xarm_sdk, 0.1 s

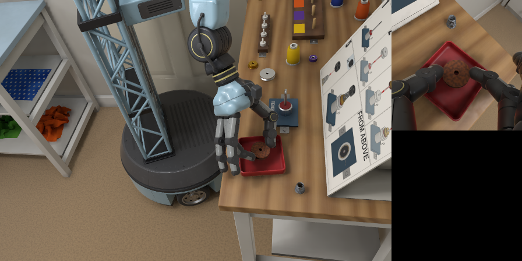R 224 -685 51, 18 -63 -75, -92 -37 10, 40, tips 0 -33 175, 30 94 176, 0 30 178, -30 95 176. Camera 74 -1185 767, 1 65 -76, 96 -22 -17
arm.set_servo_cartesian([223.8, -684.6, 50.6, 172.7, -40.6, -63.3])
arm.set_gripper_position(222)
arm.move_thumb(0.0, -33.2, 175.5)
arm.move_index(30.3, 94.2, 176.3)
arm.move_middle(0.0, 29.9, 177.7)
arm.move_ring(-30.3, 94.8, 176.1)

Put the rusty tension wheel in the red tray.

arm.set_servo_cartesian([223.9, -685.3, 49.4, 172.3, -40.6, -63.1])
arm.set_gripper_position(139)
arm.move_thumb(0.0, -25.7, 173.7)
arm.move_index(30.3, 94.1, 176.3)
arm.move_middle(0.0, 19.0, 174.5)
arm.move_ring(-30.3, 94.4, 176.3)
